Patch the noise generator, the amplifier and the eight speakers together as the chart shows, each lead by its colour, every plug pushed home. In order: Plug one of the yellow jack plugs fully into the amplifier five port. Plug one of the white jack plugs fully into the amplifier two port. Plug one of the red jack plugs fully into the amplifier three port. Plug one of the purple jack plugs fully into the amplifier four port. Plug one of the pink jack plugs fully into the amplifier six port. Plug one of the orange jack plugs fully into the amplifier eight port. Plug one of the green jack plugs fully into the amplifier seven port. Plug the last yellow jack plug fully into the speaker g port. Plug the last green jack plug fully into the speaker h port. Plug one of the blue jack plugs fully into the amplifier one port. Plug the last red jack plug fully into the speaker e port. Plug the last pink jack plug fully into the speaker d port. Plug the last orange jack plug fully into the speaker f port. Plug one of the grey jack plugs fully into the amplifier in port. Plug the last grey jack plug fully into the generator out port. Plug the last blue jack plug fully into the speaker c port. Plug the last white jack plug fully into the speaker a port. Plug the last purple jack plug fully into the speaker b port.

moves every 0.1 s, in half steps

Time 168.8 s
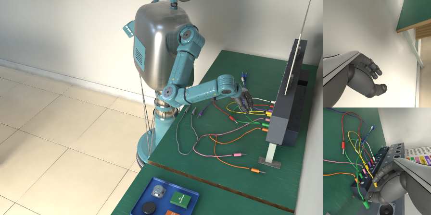C538 R591723525547585476544501590025t515527624i521567625m504567625e505713541 L515745796500600500407500463025t515473624i521434625m504433625e439715744

L502500501
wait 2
B500500497
B499498488
B497495474
B496493461
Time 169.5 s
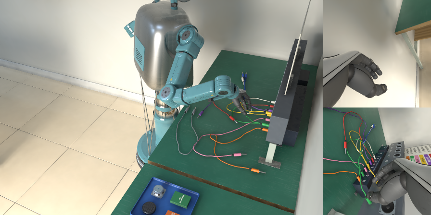C538 R586722520546585475547501588025t515527624i521567625m504567625e501713540 L520746794500600500406500467025t515473624i521434625m504433625e443715745

B494491450
B493489440
L500500500 B492487433
B492487428
B491486425
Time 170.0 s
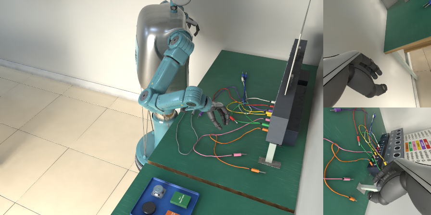C538 R553723495539585465566501575025t515527624i521567625m504567625e475713534 L552745777500600500401500489025t515473624i521434625m504433625e465715747

B491486425
B491487428
B492488434
B493490441
B494491450
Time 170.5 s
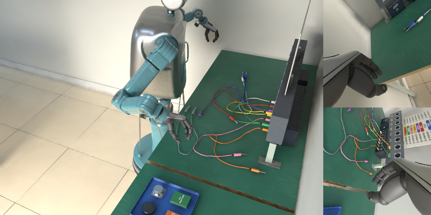C538 R509723477529585456583500555025t515527624i521567625m504567625e444713535 L581746749500600500401500515025t515473624i521434625m504433625e490715743

B496493461
B498495474
B499498488
B500499493
B500497487
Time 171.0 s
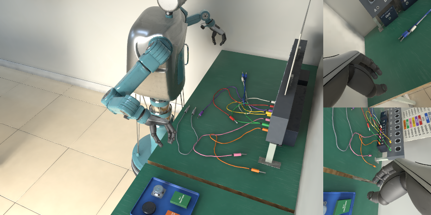C538 R494723474524585454588501547025t515527624i521567625m504567625e434713537 L590746739500600500403500524025t515473624i521434625m504433625e498715741

B500494473
B501491459
B501489448
B501487439
B501486432
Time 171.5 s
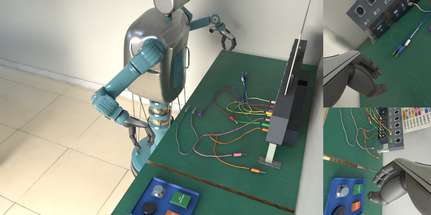C538 R468723470516585450595501532025t515527624i521567625m504567625e419713542 L605746715500600500408500540025t515473624i521434625m504433625e515715732

B501485427
B500484425
B500484425
B501485428
B501486433
